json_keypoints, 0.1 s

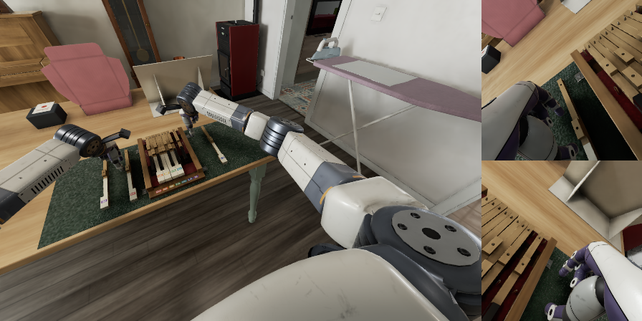R 770 -147 852, 1 0 -100, 100 -1 1, 27, tips 15 18 125, 15 76 125, 6 43 75, -9 41 66, -21 39 59. L 742 148 820, 1 0 -100, -100 1 -1, 28, tips 15 -17 124, 15 -76 125, 6 -43 74, -10 -40 66, -22 -39 59. Base. Camera 120 -40 1300, 60 -34 -72, -49 -87 0
{"right": {"points": [769.0, -146.4, 971.6, 746.6, -146.2, 851.4, 793.7, -146.9, 851.8], "thumb": [15.0, 17.8, 124.6], "index": [15.2, 76.4, 125.3], "middle": [6.0, 43.3, 74.5], "ring": [-9.5, 40.6, 65.9], "little": [-20.9, 39.1, 59.4]}, "left": {"points": [740.0, 148.0, 939.8, 717.7, 147.8, 819.5, 765.4, 147.4, 820.1], "thumb": [14.8, -17.3, 123.8], "index": [15.0, -76.5, 125.2], "middle": [6.5, -43.4, 74.1], "ring": [-10.2, -40.4, 66.0], "little": [-21.6, -39.3, 59.3]}, "base": [0.0, 0.0, 0.000]}

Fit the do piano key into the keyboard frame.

{"right": {"points": [757.7, -195.0, 968.6, 735.1, -194.9, 848.4, 782.3, -195.6, 848.8], "thumb": [15.1, 17.5, 124.6], "index": [15.2, 76.6, 125.3], "middle": [6.0, 43.4, 74.9], "ring": [-9.5, 40.6, 66.1], "little": [-20.7, 39.1, 59.4]}, "left": {"points": [743.0, 141.5, 932.8, 721.1, 141.3, 812.4, 768.6, 141.0, 813.1], "thumb": [14.6, -17.5, 123.8], "index": [15.0, -76.3, 125.2], "middle": [6.5, -43.6, 73.7], "ring": [-10.3, -40.3, 65.9], "little": [-20.8, -39.7, 58.6]}, "base": [0.0, 0.2, 0.000]}
